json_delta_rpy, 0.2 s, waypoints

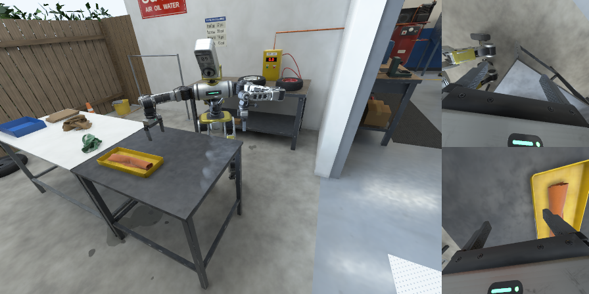R 431 -393 161, 0 0 -100, 88 -47 0, 110. L 348 189 122, 0 0 -100, 99 -17 0, 110. Base. Camera 1498 -20 701, -84 2 -54, 7 99 -7

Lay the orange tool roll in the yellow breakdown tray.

{"done": true}
